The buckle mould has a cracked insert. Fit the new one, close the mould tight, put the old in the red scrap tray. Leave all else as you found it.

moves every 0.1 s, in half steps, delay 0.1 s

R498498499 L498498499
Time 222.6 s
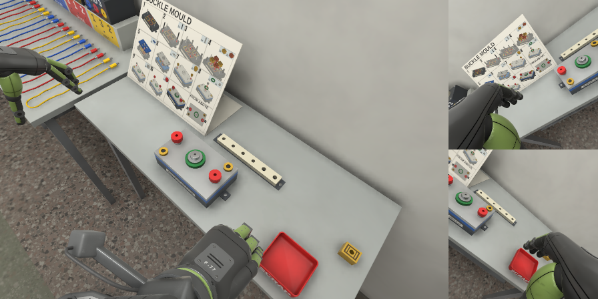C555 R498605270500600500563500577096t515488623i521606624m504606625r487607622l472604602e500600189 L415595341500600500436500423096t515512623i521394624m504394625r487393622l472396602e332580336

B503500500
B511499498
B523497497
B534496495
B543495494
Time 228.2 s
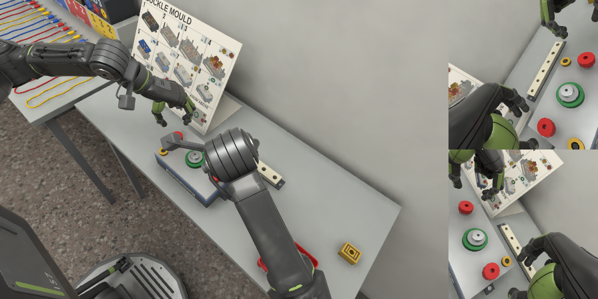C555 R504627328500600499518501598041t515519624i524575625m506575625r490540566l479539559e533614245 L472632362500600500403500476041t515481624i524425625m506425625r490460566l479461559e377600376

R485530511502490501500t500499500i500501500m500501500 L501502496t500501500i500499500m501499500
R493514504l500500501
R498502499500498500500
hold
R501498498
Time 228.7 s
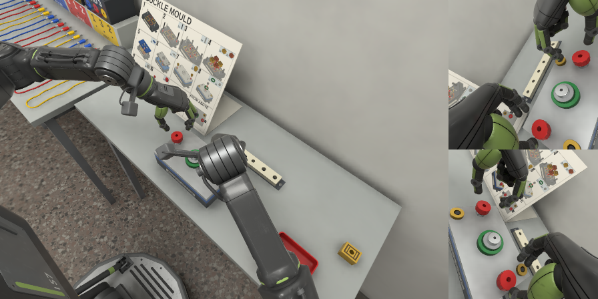C555 R501633331500600500512500599041t515519624i524575625m506575625r490540567l479539560e532616245 L473633361500600500403500477041t515481624i524425625m507425625r490460567l479461560e377600376

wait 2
R499496498 L499496498
hold
R499496498
L501496498
hold
L499498498
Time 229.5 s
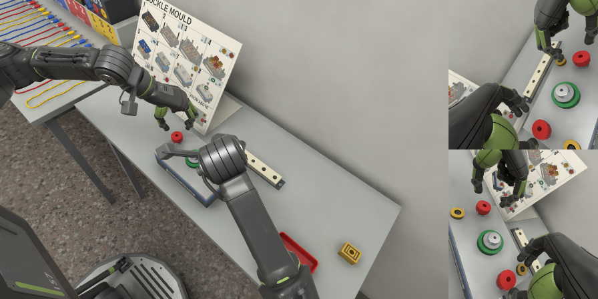C555 R501633331500600500512500599041t515519624i524575625m506575625r490540567l478539560e532616245 L473633361500600500403500477041t515481624i524425625m507425625r490460567l479461560e377600376

R493504494 L494506490501502498500
R487514488500502500500 L490518481501506498500
R488526489 L490528481
R496534493 L496534491
R513528481 L508528517
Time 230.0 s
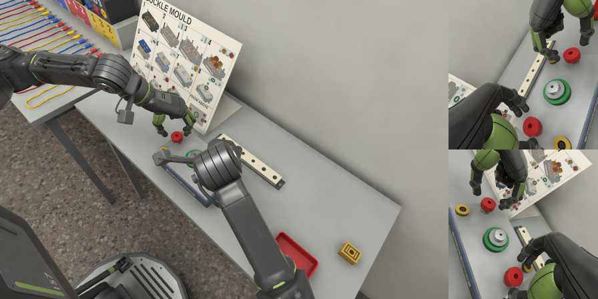C555 R499638329500600500513500599042t515519624i524575625m506575625r490540567l478539560e532619243 L471638358500600500402500479041t515481624i524425625m507425625r490460567l479461560e375603375

R532514463 L522516543
R498504468 L527504507
R438502490 L524498440
R429502527i500491499 L490496419
R462500558i500490499e478508571 L447496441t509492501
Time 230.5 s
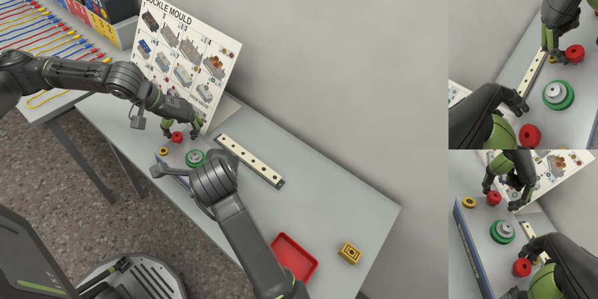C555 R494640327500600500513500599044t515519624i524576625m506579625r490540567l478539560e531620243 L475641354500600500402500480045t513485624i524425625m507425625r490460567l479461560e379605375

R530496551500500500500i500498500m500495500e490502530 L435496510
R578498516i500501500m500499500e510492476 L457498571t501499500
R573500467 L505500584t499500500m498506499
R533498434t493507500i500501500 L547502558m497514498
R465498445t497504500 L559500486i498507500m499504500
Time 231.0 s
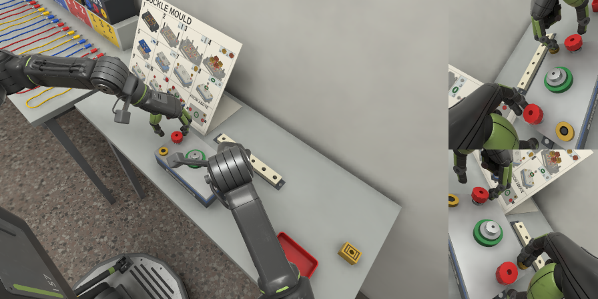C555 R505640327500600500513500599042t516518624i524575625m506575625r490540567l478539560e533619238 L472641364501600500402500480042t515482625i524424625m507425625r490460567l479461560e373604375

R418496483t499501500 L540496426502500501500i500502500m500501500e562502501
R418498528i501496500 L492496419m500499500e518498501
R460500560i501491500 L446494445t509492500i500499500m500499500
R530498551i500498500m500496499 L435498510
R579498514m500499500 L459498570t501499500
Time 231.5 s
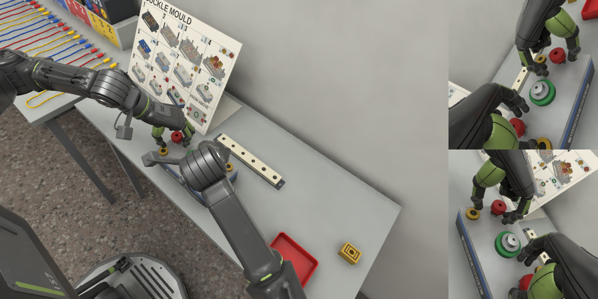C555 R495640333500600500513500599041t516518624i524574625m506575625r490540567l478539560e530620248 L468640353501600500402501481045t515481624i524425625m508418626r490460567l479461560e373603375

R573498467i500501500 L503502583
R535498435i500501500e517504426 L547502558i498506499m498514498
R464500447t498503500 L559500488i499508499m500504499
R418498483t500501500 L540496426i500502500m500501500
R421498527 L492494419m500498500e516500500
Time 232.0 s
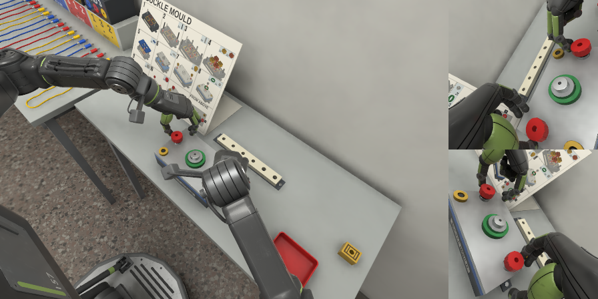C555 R498640325500600501514499599047t515518624i523582626m505580626r490540567l478539560e532620240 L476641359499600500402499479048t508489624i524426625m506426625r490460567l479461560e379604375

R460498558i500492500 L446494445t508492500i500499500e465494499
R528496551i500498500m500496499 L435496512e430492498
R578498516m500499500 L459498570e437492496
R574500468 L505502584t499500500m498508499e484494500
R535498435 L547504558t499500500m498514498e538498504
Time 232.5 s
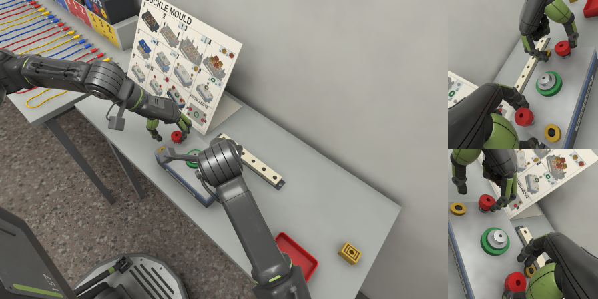C555 R504640330500600500513500599044t517516625i524574625m506575625r490540567l478539560e532619241 L468640362501600500402501480046t515481624i525419625m506422625r490460567l479461560e370602375

R464498447 L559500488i498508500m500504500
R416496482 L539496428i500502500
R418498528 L492496419m500499500
R460500560i501491499 L446496445t509492500i500499500m500499500
R530498551i500498500e492498531 L435496512
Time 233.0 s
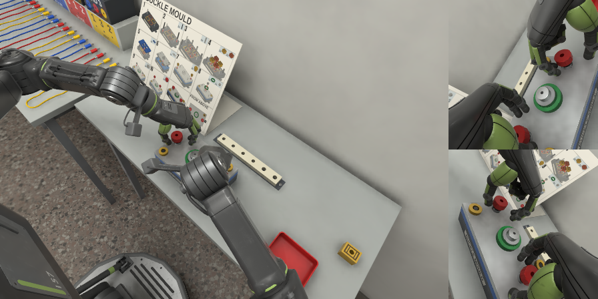C555 R493640331500600500513500599042t515518624i524575625m506576625r490540567l478539560e530620247 L471640352500600501402500480042t514482624i524426625m506425625r490460567l479461560e376604375

R579498514e510496476 L459498572t501499500
R573498467i500501500 L505502584
R535498435i500501500 L547502558m498514498
R464500447t498503500 L559500488i498508499m499504499
R416498482 L539496428i500502500m500501500e560502501
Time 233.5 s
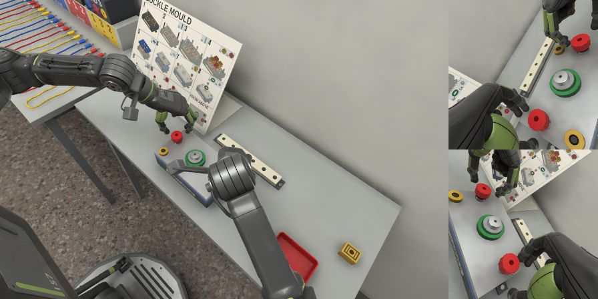C555 R503640325500600500514500599044t515518624i523579626m506575625r490540567l478539560e533619237 L475641363500600500402500480041t514482624i523425625m506426625r490460567l479461560e377604375

R418498528 L492494419m500499500
R460498560i500491500 L448494445t508492500i500499500
R530498551i500498500 L435498510i500499500
R581498515e510494476 L459500570t500499500
R574498468i500501500 L503502583m498507499
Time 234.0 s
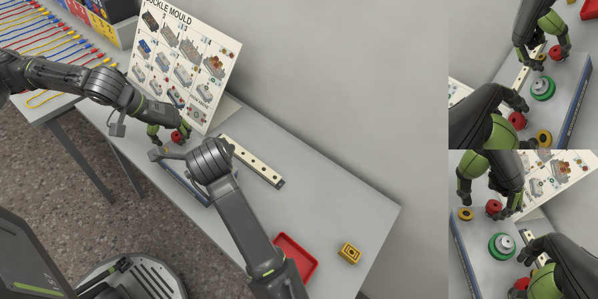C555 R500640333499600499513501599047t523512625i524574626m506575625r490540567l478539560e531619245 L467640357502600500402502481050t516481624i526419626m508413626r490460567l479461560e370603375

R535498435t493507499 L547504558m498514498
R464500447t498503499 L560500491i498508500m500504500
R416498482 L539496428i500502500m500500501
R418498528 L492494419m500499500e516500500
R460498560i501492499 L446494445t509492501i500499500m500499500e463494501
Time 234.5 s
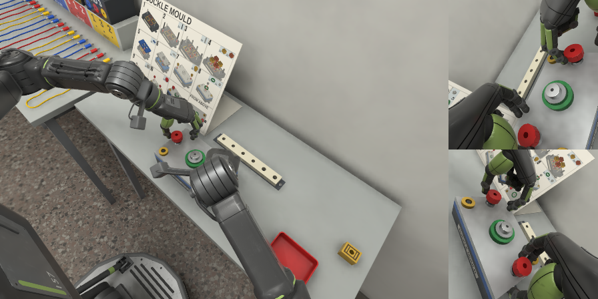C555 R494640327500600500513500599043t515519624i524577626m506578626r490540567l478539560e531620244 L475640354500600500402500480044t512485624i524426625m506425626r490460567l479461560e379604375

R530496551 L435496512
R579498514i500499500 L459500570t501499500
R574498468i500501500 L505502584m498508499
R535498435t493506500 L547504558m498514498
R464500447t498503500e502512468 L559498488i498508499m499504499
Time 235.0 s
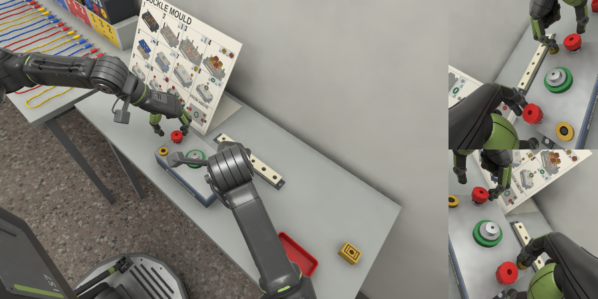C555 R505640327500600500513500599042t515518624i524575625m506575625r490540567l478539560e533618238 L471640364500600500402500480042t516481624i524424626m506425625r490460567l479461560e373603375

R418498483e487518528 L541496428t499500500i500502500m500500499
R435498512e484512545 L503496439m500499500
R494502523i500492500 L470498488t508492500
R528502520i500498500m501493499 L464500518t505493500
R518500511 L484500512t501498500
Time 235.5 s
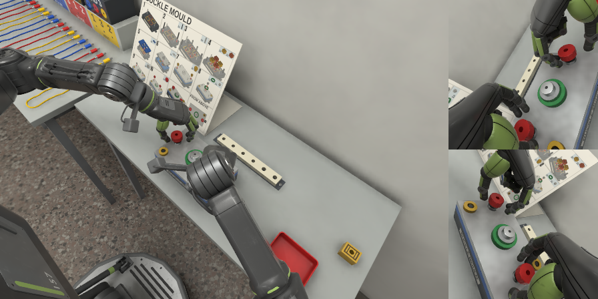C555 R498640329500600500513500599041t515519624i524574625m506575625r490540567l478539560e531620242 L471640358500600500402500480041t516481624i524425626m506425625r490460567l479461560e375603375

Rm500499500 Lt499500500
Rm500501500
R501498496
R513496481 L508496517
R533494461 L522494541
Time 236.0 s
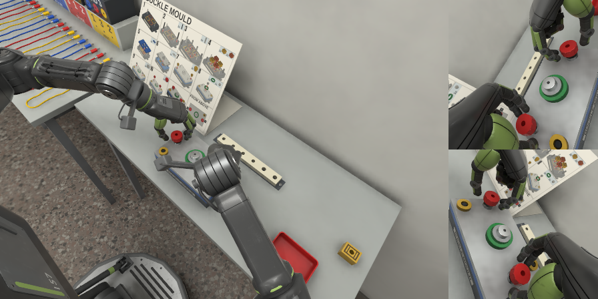C555 R499640329500600500513500599041t515519624i524575625m507575625r490540567l478539560e531620242 L472640359500600500402500480041t515481624i524425626m506425625r490460567l479461560e375603375

R500494469 L529494508
R440498493 L526496441
R427498529i499491499 L490498419500500500500e512500501
R462498558i499491499 L447496441t511492501
R530496551i500498500m500496499 L435496510
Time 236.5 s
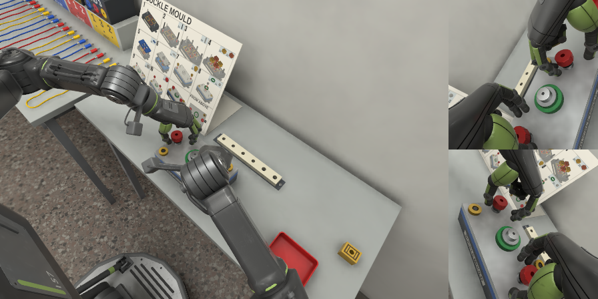C555 R493639331500600500513500599041t515519624i523574625m507576625r490540567l478539560e530620247 L471640352500600501402500480042t514483625i524425626m506425625r490460567l479461560e377603375

R579498514i500501501m500499500 L457498570t501499500
R573500467t499500500e518498439 L502502581
R535500437t493507500i500501500 L546504555m498512498
R464500447t498503500 L559500488i498507499m500503500
R416496480 L540496426i500501500m500500501
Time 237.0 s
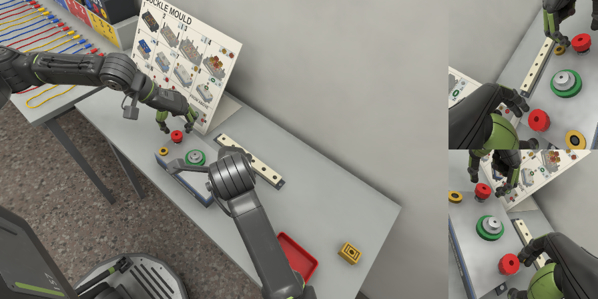C555 R504640326500600500513500599042t515518625i523575626m507575625r490540567l478539560e533619238 L474640365500600500402500480041t515482625i524425626m506426625r490460567l479461560e373602375

R421498527500498500500 L492496417m500499500
R460498560i501492500 L447496443t509491500e467494500
R530496551i500498500m500496499 L435498510
R579498514m500499500 L457498571t501499500
R574500468t499500500e518498439 L503500583
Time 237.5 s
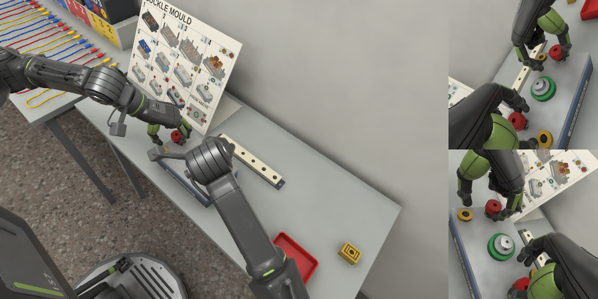C555 R500639333500600499513501599047t523512625i524574625m506575625r490540567l478539560e531618245 L467639357501600500402501481049t516481624i526419626m508414627r490460567l479461560e370602375

R535498435t493507499i500501500 L548504556t499501500m498513498
R464500447t498503499 L559502486i498506499m500503500
R418498483 L540498426
R421498527i501496500 L492494419t501499500i499500500m500499500
R464500559i500493500 L447494449t505491500i500499500m500499500
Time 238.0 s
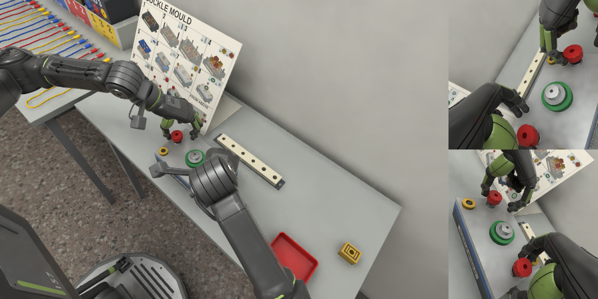C555 R495639326500600501513499599046t515519624i524578626m506581627r490540567l478539560e532620240 L476640355500600500402499480046t513487624i523426625m506426625r490460567l479461560e379603375

R530498551i500498500 L434498514
R578498516e510494476 L457500571
R573498467 L504502582m499507499
R531498436t495509500i500501500 L549506552i498507500m499511499
R465500445t499503501 L562500485i499506500m500503500e567498505
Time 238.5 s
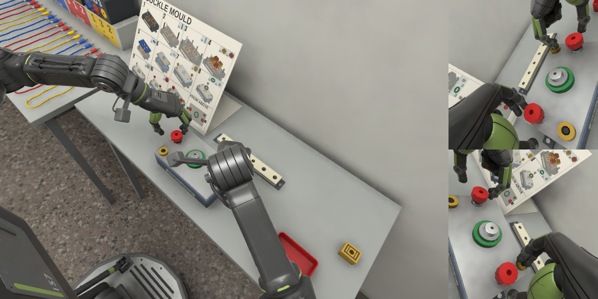C555 R505639329500600500513500599042t515517624i524574626m507575626r490540567l478539560e532619242 L470640364500600500402500480043t515481624i524423625m506424625r490460567l479461560e370602375

R418498481i500497500m500497500 L541496428t500499500i500502500m500502500
R437500513500510500500t501505500i500498500m500494500 L501496438501510498500t501500500i500505500m500505500
R496504524498524501500t501506499i500504499m501497498 L471498491501526498500t505498500i500505500
R530502520498524501500t500506499m500499498 L465500522500524500500i500505500m500505500
R520500509t500504500 Li500505500m500505500
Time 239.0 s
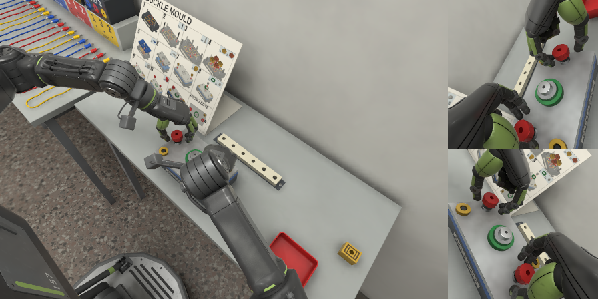C555 R498640329500600500525500597040t515524624i524583625m507576625r490540567l478539560e531620244 L472640358500600500400500492040t515486624i523430625m506431625r490460567l479461560e374602375

Ri500502500 L498498501i500505500m500505500
Rt500498500i500499500 Lt500496500i500501500m500501500r500500499l500500499
Rt500504499i499496500m499497500r500500499l500500499 Lt501490499i500502499m500503498r500500498l500500498
Rt501512497i499492500m499493499r500500497l501500497 Lt501483498i499506498m500506497r500500497l501500497
Rt502520494i499489499m499489497 Lt501479496i499509497m500509496r500500497
